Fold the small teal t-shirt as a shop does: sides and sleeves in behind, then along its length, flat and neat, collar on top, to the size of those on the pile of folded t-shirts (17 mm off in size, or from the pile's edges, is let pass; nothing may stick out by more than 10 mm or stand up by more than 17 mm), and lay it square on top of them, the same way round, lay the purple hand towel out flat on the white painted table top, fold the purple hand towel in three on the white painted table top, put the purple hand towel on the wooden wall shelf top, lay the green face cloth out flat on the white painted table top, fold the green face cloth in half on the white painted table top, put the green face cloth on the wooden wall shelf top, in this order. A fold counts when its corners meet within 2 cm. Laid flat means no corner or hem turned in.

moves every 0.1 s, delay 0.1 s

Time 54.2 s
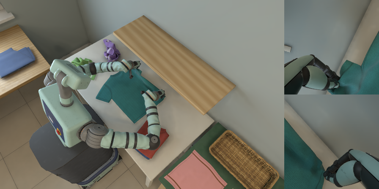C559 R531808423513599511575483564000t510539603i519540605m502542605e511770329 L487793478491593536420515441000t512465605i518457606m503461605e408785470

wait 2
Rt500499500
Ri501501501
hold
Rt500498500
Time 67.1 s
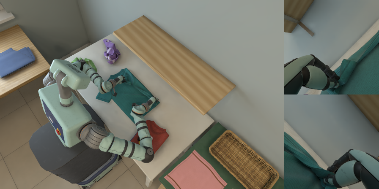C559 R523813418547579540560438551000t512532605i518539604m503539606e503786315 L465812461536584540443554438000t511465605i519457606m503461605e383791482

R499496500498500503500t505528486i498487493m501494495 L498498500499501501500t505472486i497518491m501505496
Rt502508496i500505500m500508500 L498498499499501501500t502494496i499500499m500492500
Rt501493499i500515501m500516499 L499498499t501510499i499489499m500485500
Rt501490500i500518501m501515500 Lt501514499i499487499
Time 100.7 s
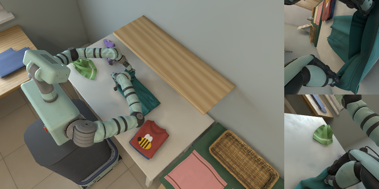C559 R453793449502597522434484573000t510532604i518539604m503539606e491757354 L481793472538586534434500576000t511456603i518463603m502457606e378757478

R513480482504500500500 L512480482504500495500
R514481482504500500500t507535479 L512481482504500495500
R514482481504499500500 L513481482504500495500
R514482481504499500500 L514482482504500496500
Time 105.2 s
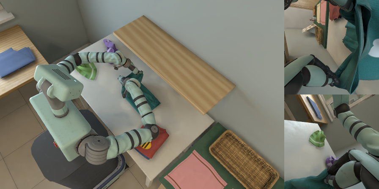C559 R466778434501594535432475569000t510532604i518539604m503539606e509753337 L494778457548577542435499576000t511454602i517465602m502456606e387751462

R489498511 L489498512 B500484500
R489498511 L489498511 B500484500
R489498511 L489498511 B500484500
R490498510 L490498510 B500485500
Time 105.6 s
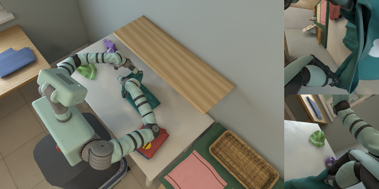C559 R466778434501594535432475569000t510532604i518539604m503539606e511753337 L494778457548577542435499576000t511454602i517465602m502456606e387750458

R490498509 L491498510 B500486500
R491499509 L491499509 B500486500
R491499509 L491499509 B500486500
R491498508 L492498508 B500487500
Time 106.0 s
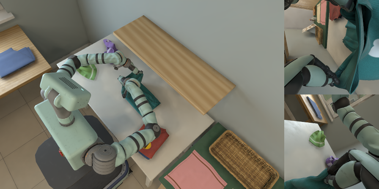C559 R466778434501594535432475569000t510532604i518539604m503539606e511752337 L494778457548577542435499576000t511454602i517465602m502456606e387750454

R493497507 L493498507 B500488500
R493498507 L492498507 B500489500
R493499506 L493498507 B500490500
R493498505 L494499505 B500491500
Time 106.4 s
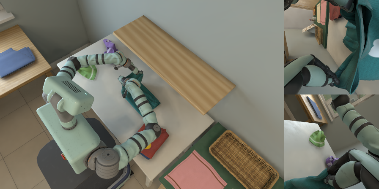C559 R466778434501594535432475569000t510532604i518539604m503539606e511752337 L494778457548577542435499576000t511454602i517465602m502456606e387749451

R495498504 L495499504 B500492500
R496498503 L496498504 B500494500
R496498503 L496498503 B500495500
R497498502 L496498502 B500496500
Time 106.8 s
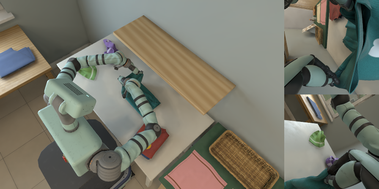C559 R466778434501594535432475569000t510532604i518539604m503539606e511751337 L494778457548577542435499576000t511454602i517465602m502456606e388749449

R498498501 L498498501 B500497500
B500498500
hold
L499498498
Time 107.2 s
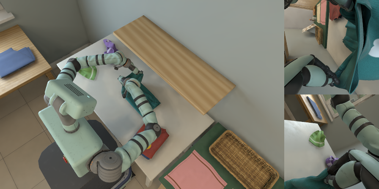C559 R466778434501594535432475569000t510532604i518539604m503539606e512751337 L494778457548577542435499576000t511454602i517465602m502456606e388749448

hold
hold
hold
hold
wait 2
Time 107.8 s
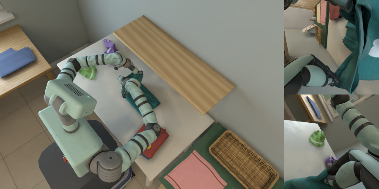C559 R466778434501594535432475569000t510532604i518539604m503539606e512751337 L494778457548577542435499576000t511454602i517465602m502456606e388749448

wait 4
R505498498 L504499498
R510498497501500501500 L509500498501499501500
R516499496501500502500 L514501498
R520499495501500502500 L517502497501499502500
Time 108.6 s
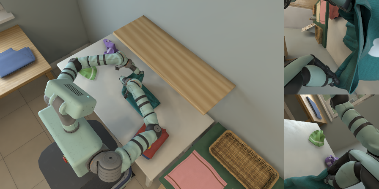C559 R470778433500593535432474569000t510532604i518539604m503539606e513752335 L498779457547577543434498575000t511454602i517465602m502456606e392749448

R522500494501500502500 L519503496501498502500
R523501493501500502500 L520503495501498502500
R522502492501500502500 L520504493502498503500
R521503491501499502500 L519505492502497503500
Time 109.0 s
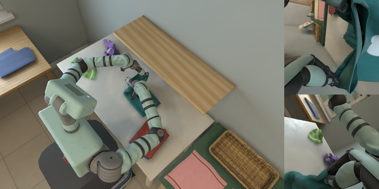C559 R480779431497593537433471568000t510532604i518539604m503539606e517753330 L507781455543578545432494573000t511454602i517465602m502456606e402749446

R520505490502499502500 L518506491502497503500
R518506491502500502500 L517506491502498503500
R514505492501500502500 L514505492502498502500
R510504493 L510502494501498501500
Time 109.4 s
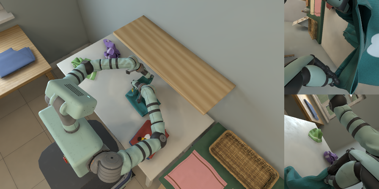C559 R488782428493592539434467567000t510532604i518539604m503539606e519757325 L514785453537579549430490570000t511454602i517465602m502456606e410750443

R505502496 L504500496
R501499498 L500499498
hold
hold
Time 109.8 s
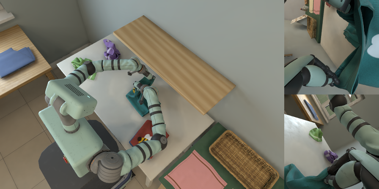C559 R490783427493592539434467567000t510532604i518539604m503539606e519757324 L515786452537579549429489570000t511454602i517465602m502456606e412750442

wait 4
R499498498 L500497498
hold
hold
hold
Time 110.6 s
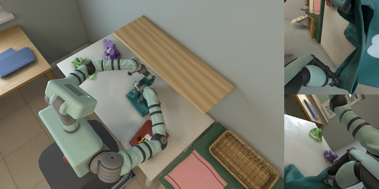C559 R490783427493592539434467567000t510532604i518539604m503539606e519757324 L516785452537579549429489570000t511454602i517465602m502456606e412750443

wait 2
R501501495500500501500 L501501495501499502500
R503505492500500502500 L503504492501499503500
R505509488500499503500 L506507487501498504500
R506511485500499504500 L507510484501497506500
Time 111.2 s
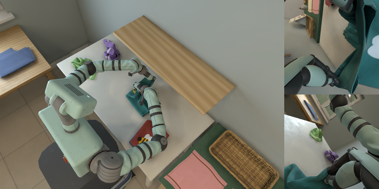C559 R490785425491592538434466567000t510532604i518539604m503539606e520759321 L516787450534580550429487569000t511454602i517465602m502456606e415750441

R507513484500500505500 L508511483501497507500
R508514484500500504500 L509511482501497506500
R507514484500499504500 L508511482501497506500
R506513485499499504500 L507510483502497506500
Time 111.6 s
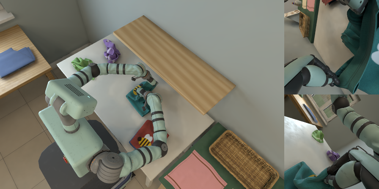C559 R494791418485591538436462567000t510532604i518539604m503539606e520765314 L520793443523582553427479565000t511454602i517465602m502456606e423750437

R505510488499500503500 L506508487501498505500
R503507491500500502500 L504505491501498503500
R501502495 L501502494
hold
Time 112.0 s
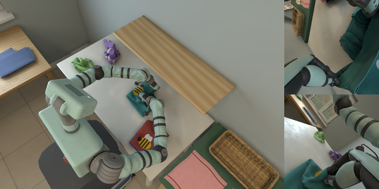C559 R496796413481591538438459567000t510532604i518539604m503539606e520768310 L523797438516582555427473562000t511454602i517465602m502456606e427750434

hold
hold
hold
R500501496500500501500 L501500497500500502500
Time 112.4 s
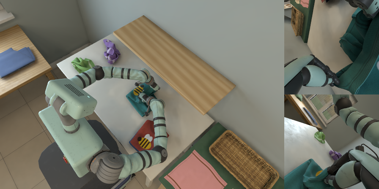C559 R496796413481591538437459567000t510532604i518539604m503539606e520768311 L523797438516582555427473562000t511454602i517465602m502456606e427750434

R501504493500500502500 L502503494500499504500
R502506490500500503500 L502506490501498505500
R502508488499500503500 L503507486501498506500
R502510487499500503500 L503508485501497507500
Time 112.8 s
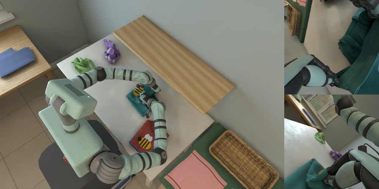C559 R497799410477590537439457567000t510532604i518539604m503539606e519770307 L524800434509583556428467560000t511454602i517465602m502456606e432750430

R501511486500500504500 L503509485501497508500
R500511486500500504500 L502508484502497508500
R500510486500500504500 L501508484502497508500
R499510486501500504500 L501508485502497507500
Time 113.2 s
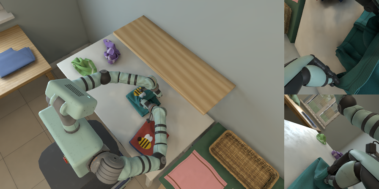C559 R497804404472589537442454567000t510532604i518539604m503539606e518774302 L525805428495582557429457556000t511454602i517465602m502456606e440750423

R497509487501500504500 L500508486503497506500
R497507490501500503500 L498506489503498505500
R498505492 L498503492501499504500
R498502496500500501500 L499501495
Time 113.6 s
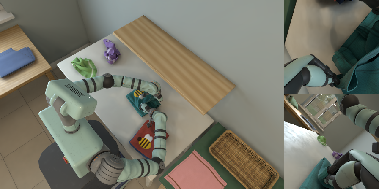C559 R497808399468587538444450566000t510532604i518539604m503539606e516778297 L525808423487579560432449552000t511454602i517465602m502457606e445750417

hold
L498498499501500500500
hold
L498498500500500500500
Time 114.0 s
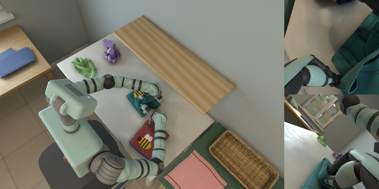C559 R497808399467587538444450566000t510532604i518539604m503539606e515778297 L525808422486579560432449552000t511454602i517465602m502457606e445749416

hold
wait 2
L498499500
hold
hold
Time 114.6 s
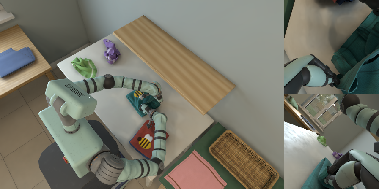C559 R497808399467587538444450566000t510532604i518539604m503539606e515778297 L525809423486579560432449552000t511454602i517465602m502457606e445750416

hold
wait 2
R498494502500500499500 L498493501500501498500
R497489505500501498500 L497488503500503495500
R496484507500502496500 L495484506500504493500
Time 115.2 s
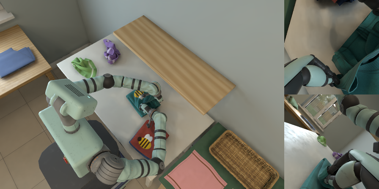C559 R496806400469587538444451567000t510532604i518539604m503539606e516777298 L525806423490579560431451553000t511454602i517465602m502457606e443750419

R495479510500502495500 L494481508499505492500
R494477511500502495500 L494479510499505491500
R494477512500503494500 L494478511500505490500
R494477514500502495500 L493479512501505490500
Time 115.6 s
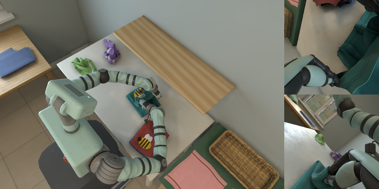C559 R495798405478589539443456569000t510532604i518539604m503539606e520772301 L523798427506580560429461559000t512454602i517465602m502456606e434749429

R493478515500501495500 L493479512502505490500
R493479516500501495500 L492480514502504490500
R493479516501501495500 L491480514502504490500
R493479516501501495500 L492480514503504490500
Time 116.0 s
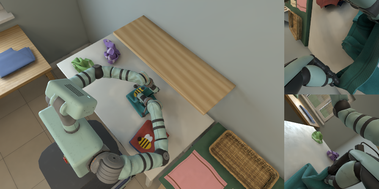C559 R492789412485591540441460570000t510533604i518539604m503539606e522765308 L521789433522576561428470563000t511454602i517465602m502456606e424749437

R493478515501501496500 L492480514503504490500
R494478514501501496500 L493479513503504490500
R495478512501501496500 L493479511504503490500
R496477511501501496500 L494479509505502491500
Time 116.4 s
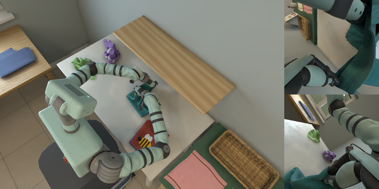C559 R490780419491591541439463570000t510533604i518539604m503539606e523759316 L518780439537568564428478566000t512454602i517465602m502456607e415748442

R496477509501500496500 L495480507505502492500
R497482507500500497500 L496483505504502493500
R498487504500501498500 L497487503503502495500
R499492502 L499492501501501497500
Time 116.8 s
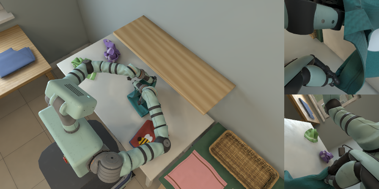C559 R489772423496591541438466570000t510533604i518539604m503539606e523754320 L517773442546560566428481567000t511454602i517465602m502456607e410748444

R499496500
hold
hold
hold
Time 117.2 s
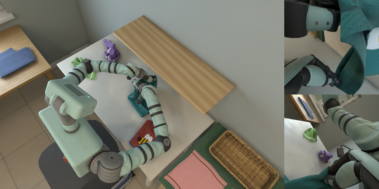C559 R489772423496591541438465571000t510533604i518539604m503539606e523753321 L517773443546559566428482567000t511454602i517465602m502456607e410748444

hold
R500499498
L500499498
R500498498
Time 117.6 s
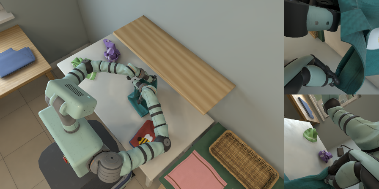C559 R489772423496591541438465571000t510533604i518539604m503539606e523753320 L517773442546559566428482567000t511454602i517465602m502456607e410748444

L500498499
hold
hold
hold
hold
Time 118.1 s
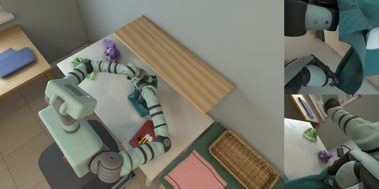C559 R489772423496591541438465571000t510533604i518539604m503539606e523753320 L517773442546559566428482567000t511454602i517465602m502456607e410748444

hold
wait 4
R502500495500500501500 L502500496500499501500
R505502492 L506501492500499502500
R508504488500499502500 L510503489499499504500
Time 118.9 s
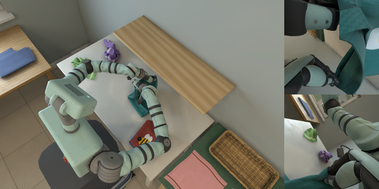C559 R490772422495591541438465571000t510533604i518539604m503539606e524754319 L518773442545560566427482566000t511454602i517465602m502456607e412748443

R511506485500499503500 L512505486498498505500
R511508485500500504500 L512507486498497506500
R510509486500500504500 L511508486498497506500
R509511486500500503500 L510510487498498507500
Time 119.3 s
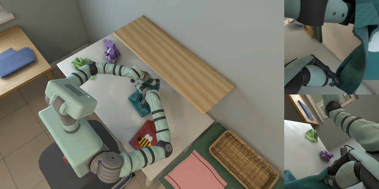C559 R495776416490591541440462570000t510533604i518539604m503539606e525758312 L523777437538565566427477564000t511454602i517465602m502456607e421747439

R508513486500500503500 L509511488498498508500
R506514488499499503500 L507513489498497507500
R504514489499499502500 L506513490498497507500
R502513491500500502500 L504512492498498506500
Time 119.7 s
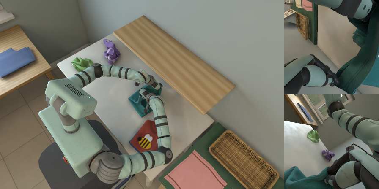C559 R498782411486591540441460570000t510533604i518539604m503539606e525762306 L527783432527571565427471562000t511454602i517465602m502456607e429747434

R501509494 L502508494499499504500
R500504497 L500503497
L499499499
hold
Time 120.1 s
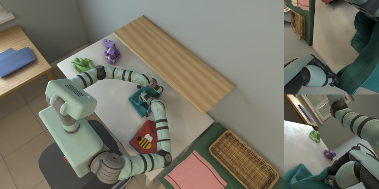C559 R499786409484590540442459570000t510533604i518539604m503539606e524764304 L528787430522573564428468561000t511454602i517465602m502456607e431747432

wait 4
L499498500
hold
hold
R500502497500500501500 L500502498500499502500
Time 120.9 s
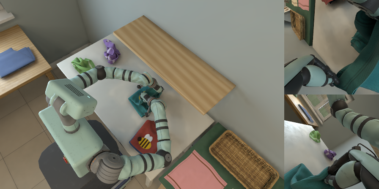C559 R499786409485590540442459570000t510533604i518539604m503539606e524764304 L528787430523573564428468562000t511454602i517465602m502456607e431747432

R501506495500500502500 L501507496500498503500
R502511493500500503500 L503511492499498505500
R503514490500500503500 L504514490499497507500
R503516488500500503500 L503516489499497507500
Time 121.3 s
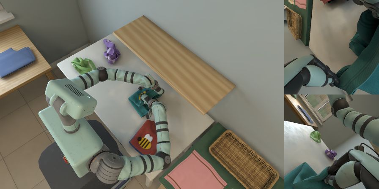C559 R500791406481590540443457570000t510533604i518539604m503539606e523768301 L529792427514576564428463559000t511454602i517465602m502456607e436748428

R502517488501500504500 L503515488499497507500
R500516488501500504500 L502515487500497508500
R500516486501499504500 L500515486500497508500
R499516485502499504500 L499514486500498507500
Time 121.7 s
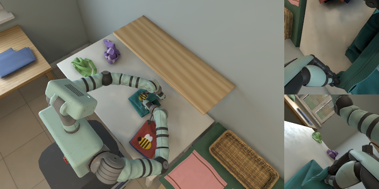C559 R501799400475588541446452569000t510533604i518539604m503539606e520773295 L530800422502577564430456556000t512454602i517465602m502456607e443749420

R498515485502500504500 L499514486500498507500
R497514486502500505500 L497513486501497506500
R496513487502500505500 L496512486501498505500
R496510490502500504500 L496509489501499504500
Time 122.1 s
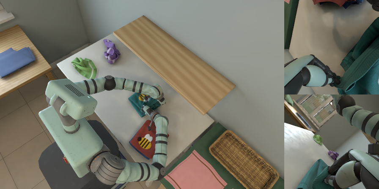C559 R500806394469584544449446567000t510533604i518539604m503539606e515779289 L530806416493576564433449554000t512453602i517465602m502456607e447750412

R497507492501500503500 L496505492501499503500
R497503496 L497502496
hold
hold
